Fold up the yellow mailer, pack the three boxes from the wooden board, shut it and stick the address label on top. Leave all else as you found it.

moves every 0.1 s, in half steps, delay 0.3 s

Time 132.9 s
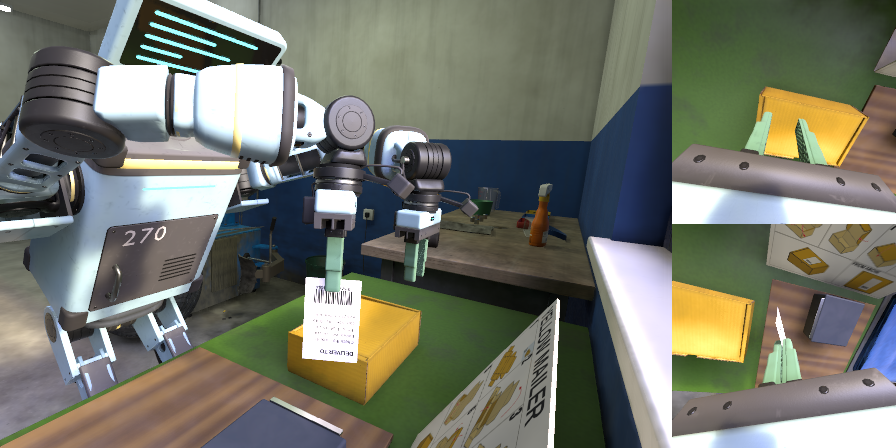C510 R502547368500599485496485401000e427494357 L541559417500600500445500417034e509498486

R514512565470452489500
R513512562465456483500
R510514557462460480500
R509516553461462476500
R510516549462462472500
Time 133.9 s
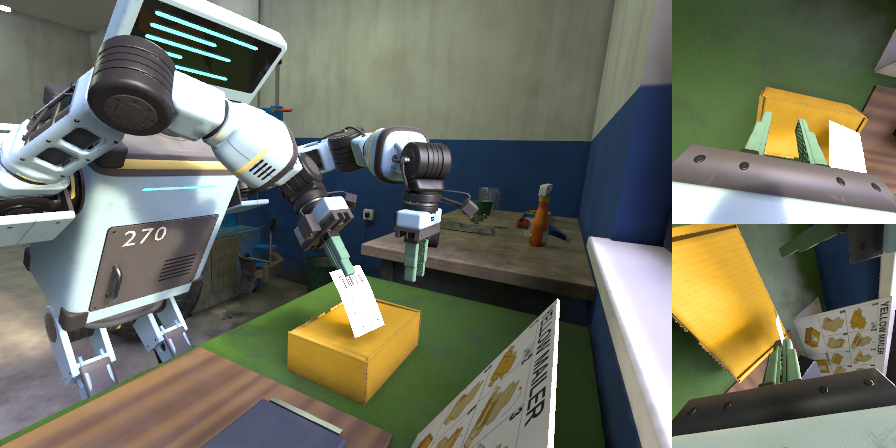C510 R509554401551570451551429452000e433485375 L541559417500600500445500417034e509498486

R502506513491490487500
R501502504497496495500
hold
hold
hold
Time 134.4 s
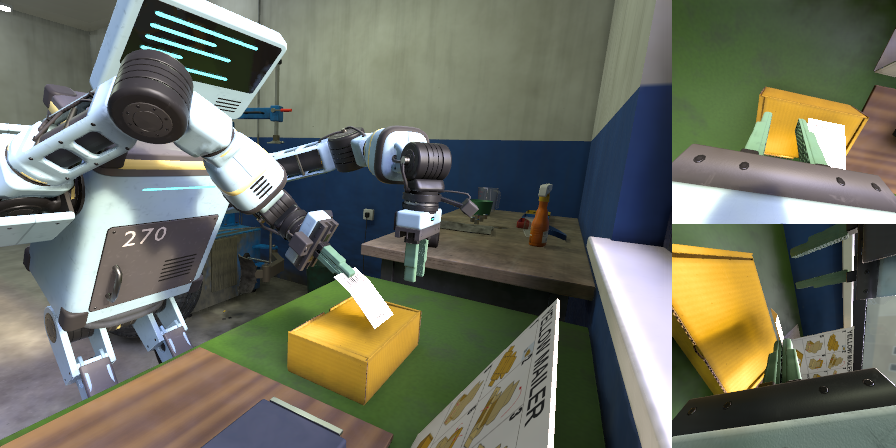C510 R510556408573549452541413474000e437487381 L541559417500600500445500417034e509498486

hold
R500518500e507520492 L478508477
R498536499e515544486 L457516454
R494544500e515546490 L449520441
R490542505 L450522443
R486540511499500498500e513538500 L453534455500498500500
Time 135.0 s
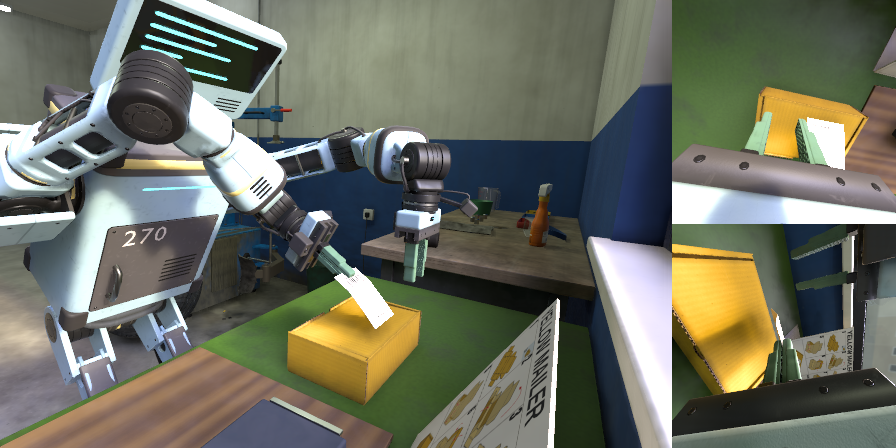C510 R510557408573549452541413474000e437488380 L540560415500600500445500416034e509498485

R484538512497500495500e515548500 L458546467
R485540510497500495500e513544504 L470562483
R489538507495500494500 L480568496
R494524505 L493550504
L497528503
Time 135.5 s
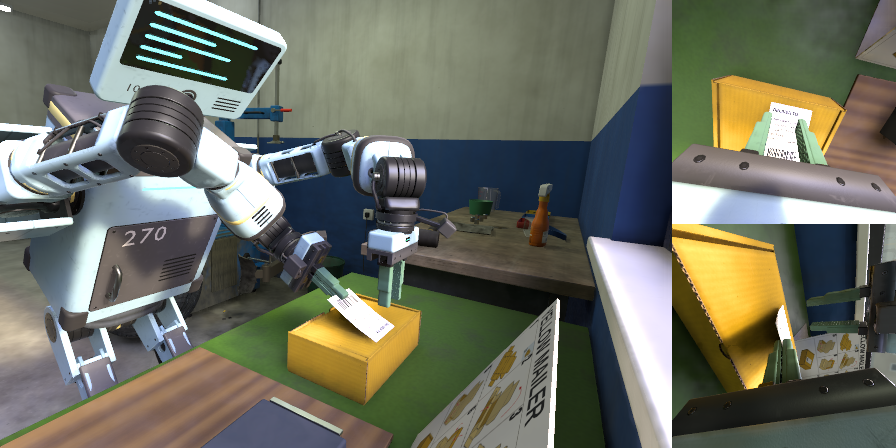C510 R508569410573547451540412474000e441500379 L527568402500600500446500416034e506502475

L500516500
L500516500
hold
L502506501
hold
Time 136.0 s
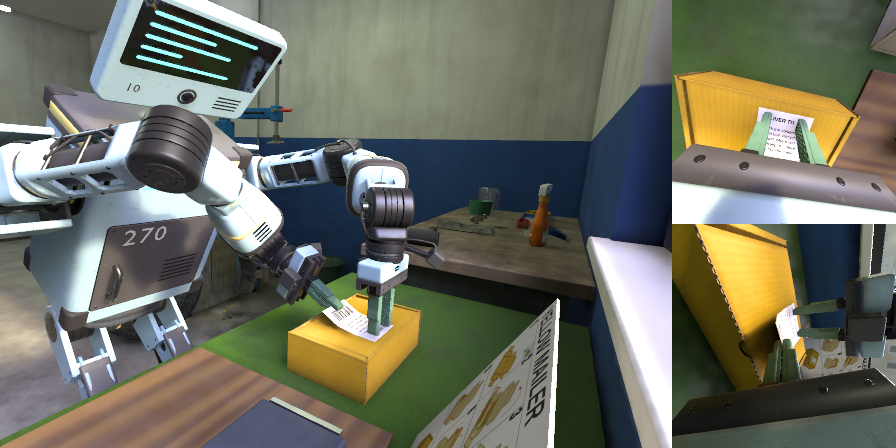C510 R506574411575545450538410476000e442505381 L524579402500600500446500416034e507507474

hold
R500500500500500500510
hold
hold
hold
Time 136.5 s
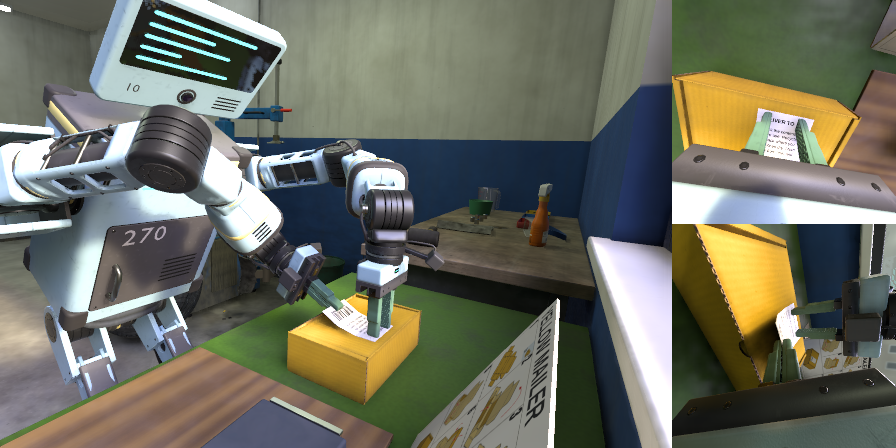C510 R506574411575545451538410476002e442505380 L524580401500600500446500416034e507507474

R492496506
R476486516e499496502
R464478523e499498498
R462476524
R467486521e501502502
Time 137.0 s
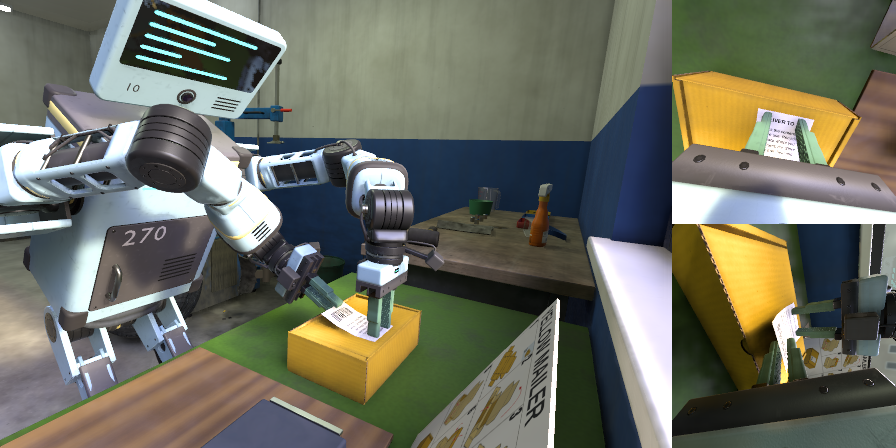C510 R505573412575545451538410476010e442504381 L524580401500600500446500416034e507507474

R471504519e505520504
R471524519500500500503e509538505 Le499494498
R468540522e511550512
R476552516500500500490e510558509
R497564503
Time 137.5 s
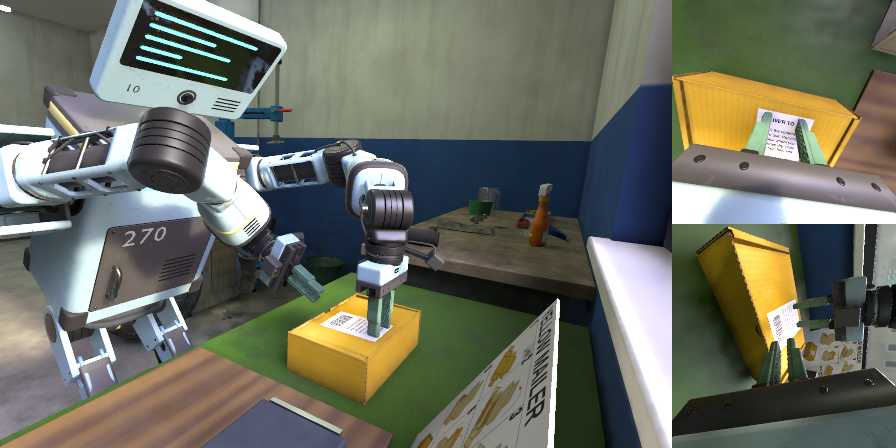C510 R495571418575545451538410476010e443505381 L524580401500600500446500416034e507507474

R515556490
R524534484
R521514485
R511504493
hold
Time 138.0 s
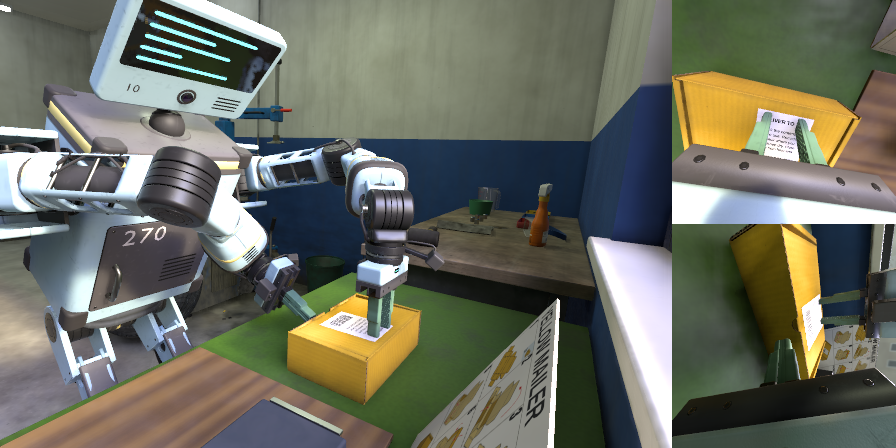C510 R493584419575544450537410476000e445518382 L524580401500600500446500416034e506506474

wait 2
L500508500
L492508506
L476508516
L463508525
L458506529
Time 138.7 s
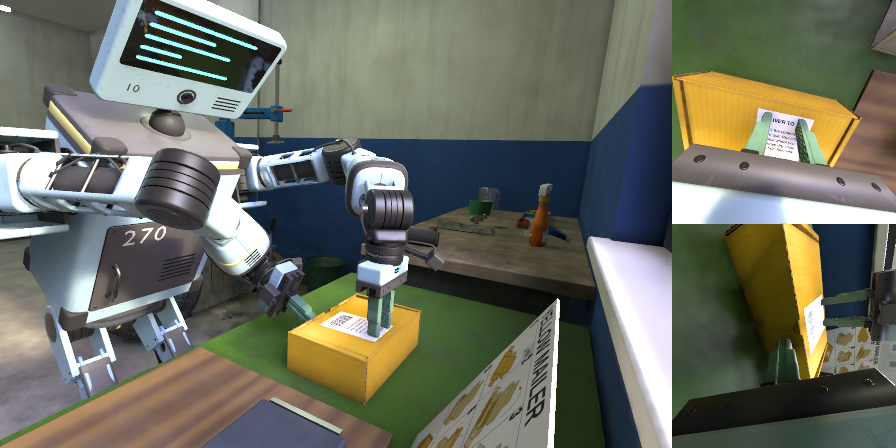C510 R495585418575545451538410476000e444519382 L524580401500600500446500416034e506506474

L455508531
L458508529
L458506527
L457506527
L457506527
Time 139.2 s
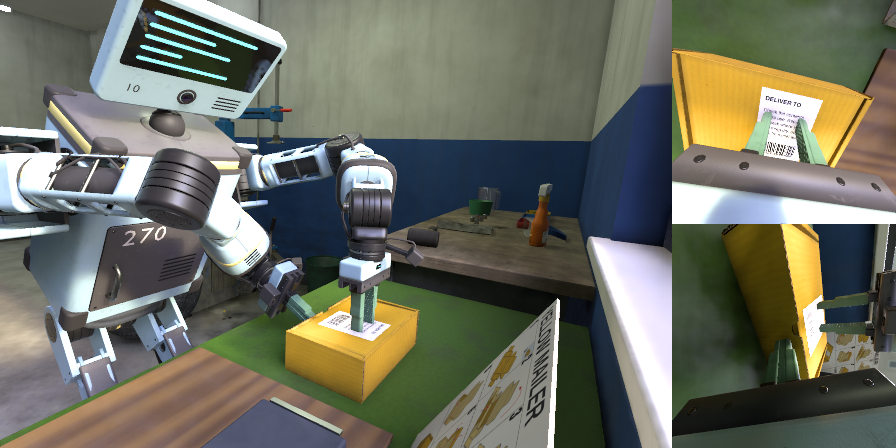C510 R495585418575545451538411476000e444519382 L516580407501600499446500416034e508502480

L458506527
L468504522
hold
L495504503
hold
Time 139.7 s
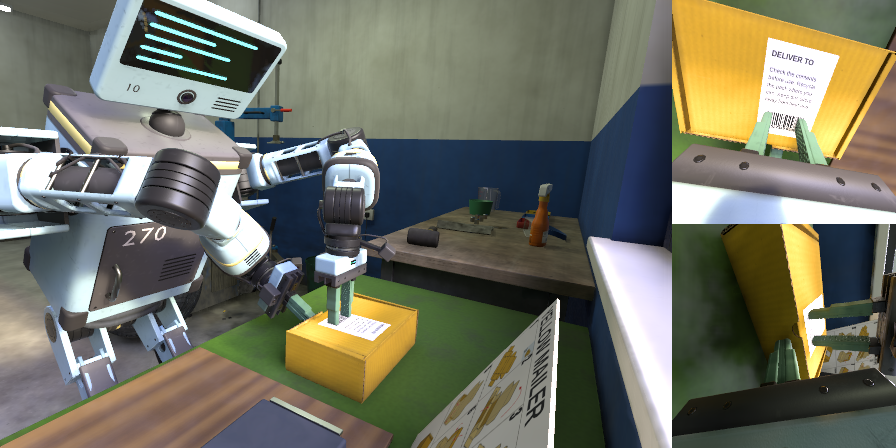C510 R495585418575545451538411476000e444519382 L506581414501600499446500416034e509498486

hold
R470474497504500507500 L500460500
R440448491509500513512 L501416502
R436432469510500515500 L511394514
R447430447510500515527e458414431 L519406535500500500506e499478525
R454430432510500515500e443404425 L532430560e499468566
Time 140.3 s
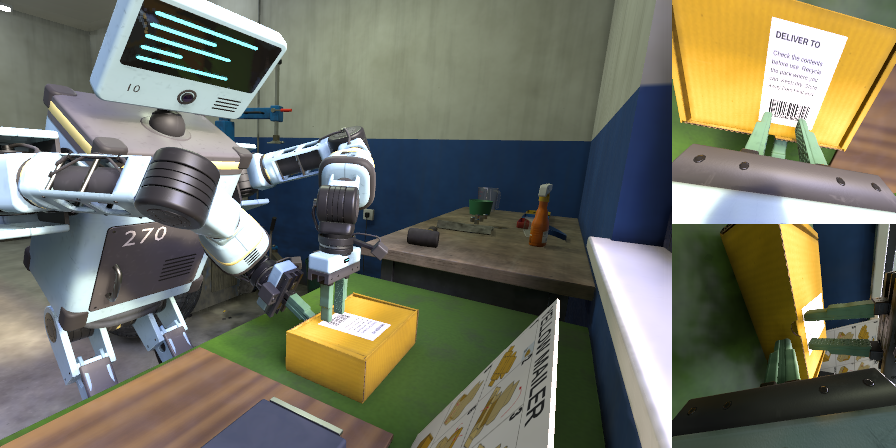C510 R493583417574547451539412475000e444517380 L503578415500600500446500416034e509497487

R454434430509500517524 L540456583499500502508e500472584
R453438426509502517500 L546468591
R456446424510502515514 L545474593502500501508
R465456435509500513500 L547472593
R474468455505500510500 L544474590500500500504e498524589
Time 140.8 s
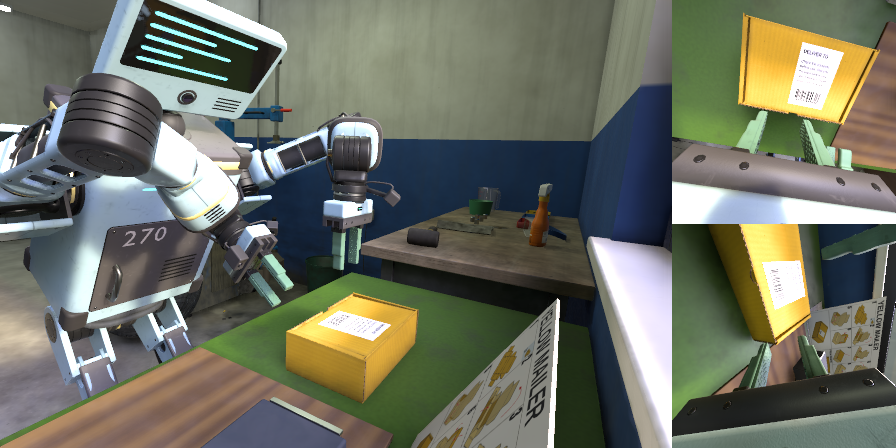C510 R479565404566561456551421467046e431497360 L510556427500600499446499416048e508487503

R486482477503500505500 L537480573e498526570
L528488554
L515492527
hold
L500500500
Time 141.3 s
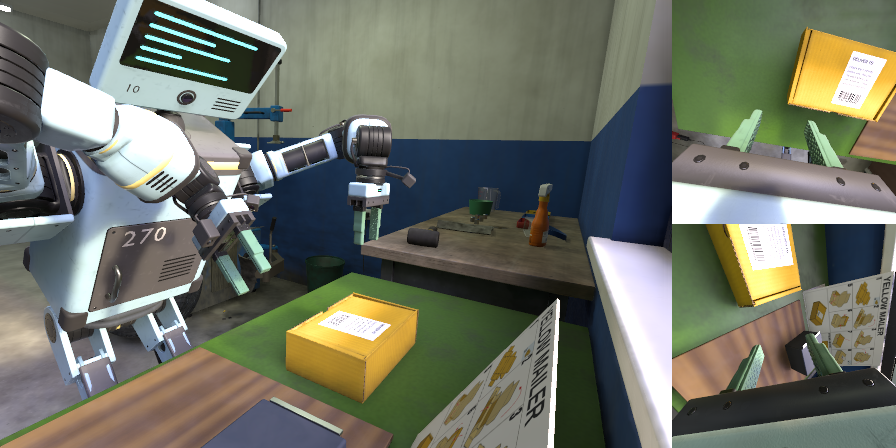C510 R470554390560570461559428462060e413490343 L521550451499600499446499416060e508491527

hold
hold
hold
hold
hold
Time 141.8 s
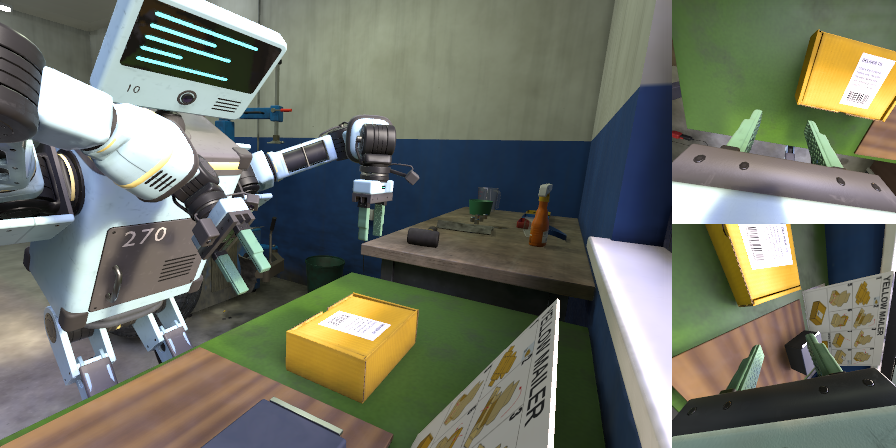C510 R470554389560570461559429462060e412490343 L523549454499600499446499416060e508492530

hold
hold
hold
hold
hold
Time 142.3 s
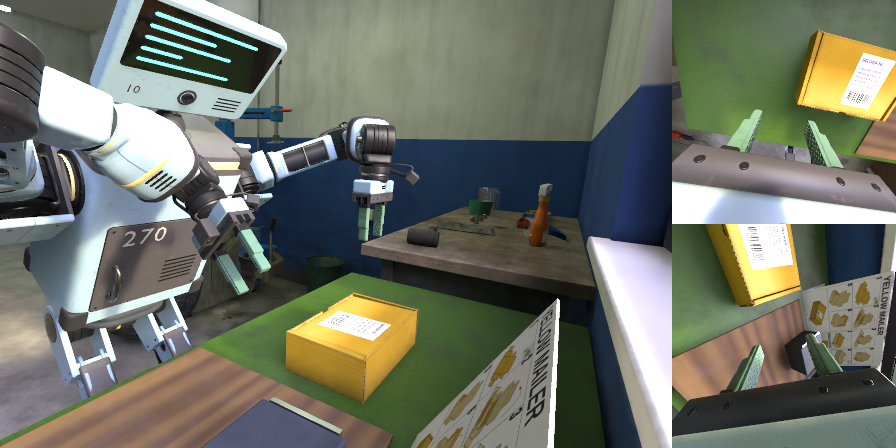C510 R470554389560570461559428462060e413490343 L523549454499600500446499416060e508492530

done
